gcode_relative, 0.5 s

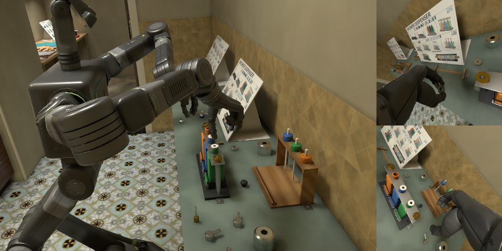R 458 -200 1073, 0 0 -100, 87 49 0, 55, tips 14 11 124, 24 82 125, 6 82 125, -10 40 66, -21 39 60. L 383 164 982, 0 0 -100, -70 -72 0, 15, tips 16 -30 124, 24 -60 126, 6 -60 125, -10 -42 56, -22 -42 51. Base. Camera 315 -964 1470, 5 90 -43, 99 -8 -7

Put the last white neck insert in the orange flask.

T1 G91 G1 X0.4 Y-1.0 Z-0.4 A0.0 B0.0 C0.0 S55.2
T2 G91 G1 X34.2 Y-90.0 Z37.9 A-0.1 B-0.1 C-10.9 S0.4
